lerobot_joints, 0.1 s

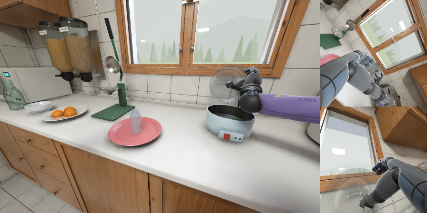R joints 25 58 -31 88 -50 -73 146, 546 -606 253, 85 -50 -17, -24 -65 72, 74, tips 17 -5 105, 26 85 106, 7 85 106. L joints 61 30 -29 113 -90 54 -85, 448 43 492, -32 -94 9, -91 33 25, 83, tips 17 11 104, 26 -92 107, 7 -92 107. Torso joints 448. Camera 227 -40 317, 85 -39 -36, -42 -91 0
{"right_j1.pos": 24.6, "right_j2.pos": 57.9, "right_j3.pos": -31.1, "right_j4.pos": 88.4, "right_j5.pos": -49.9, "right_j6.pos": -73.3, "right_j7.pos": 146.3, "right_grip.pos": 90, "right_thumb_x.pos": 16.9, "right_thumb_y.pos": -4.8, "right_thumb_z.pos": 105.2, "right_index_x.pos": 26.3, "right_index_y.pos": 85.1, "right_index_z.pos": 106.5, "right_middle_x.pos": 7.2, "right_middle_y.pos": 85.1, "right_middle_z.pos": 106.5, "left_j1.pos": 60.7, "left_j2.pos": 30.1, "left_j3.pos": -28.6, "left_j4.pos": 113.0, "left_j5.pos": -90.4, "left_j6.pos": 54.2, "left_j7.pos": -85.3, "left_grip.pos": 100, "left_thumb_x.pos": 16.7, "left_thumb_y.pos": 10.8, "left_thumb_z.pos": 104.2, "left_index_x.pos": 26.3, "left_index_y.pos": -91.8, "left_index_z.pos": 106.6, "left_middle_x.pos": 7.2, "left_middle_y.pos": -91.8, "left_middle_z.pos": 106.6, "t1.pos": 447.6}

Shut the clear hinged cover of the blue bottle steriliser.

{"right_j1.pos": 25.9, "right_j2.pos": 58.0, "right_j3.pos": -30.7, "right_j4.pos": 78.4, "right_j5.pos": -56.6, "right_j6.pos": -71.3, "right_j7.pos": 156.3, "right_grip.pos": 91, "right_thumb_x.pos": 17.0, "right_thumb_y.pos": -5.1, "right_thumb_z.pos": 105.2, "right_index_x.pos": 26.3, "right_index_y.pos": 85.1, "right_index_z.pos": 106.8, "right_middle_x.pos": 7.2, "right_middle_y.pos": 85.8, "right_middle_z.pos": 106.4, "left_j1.pos": 60.7, "left_j2.pos": 30.1, "left_j3.pos": -28.6, "left_j4.pos": 113.0, "left_j5.pos": -90.4, "left_j6.pos": 54.2, "left_j7.pos": -85.3, "left_grip.pos": 100, "left_thumb_x.pos": 16.7, "left_thumb_y.pos": 10.8, "left_thumb_z.pos": 104.2, "left_index_x.pos": 26.3, "left_index_y.pos": -91.7, "left_index_z.pos": 106.6, "left_middle_x.pos": 7.2, "left_middle_y.pos": -91.7, "left_middle_z.pos": 106.6, "t1.pos": 447.9}
